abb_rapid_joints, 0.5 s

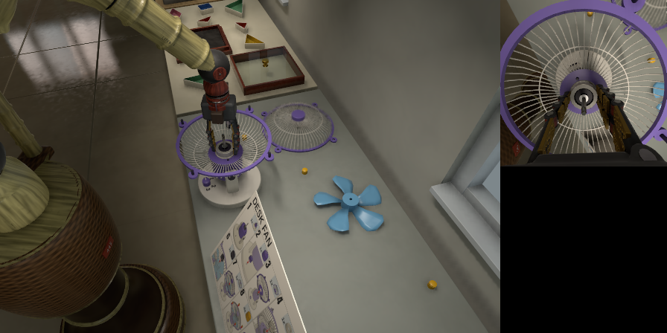R joints -32 20 28 92 0 40 122, 515 304 951, 0 -1 -100, 100 1 0, 55. Torso joints 266. Base. Camera 695 -426 1684, -9 66 -75, 99 9 -5
MoveAbsJ [-32.1,20.3,28.4,91.8,-0.2,39.7,121.7], vmax, fine, tool0;
g_MoveTo 55.1;
Set_torso [265.8];
Set_base [0.0,0.0,0.0];

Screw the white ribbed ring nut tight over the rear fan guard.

MoveAbsJ [-31.9,20.1,28.4,91.9,0.4,39.5,122.0], vmax, fine, tool0;
g_MoveTo 69.3;
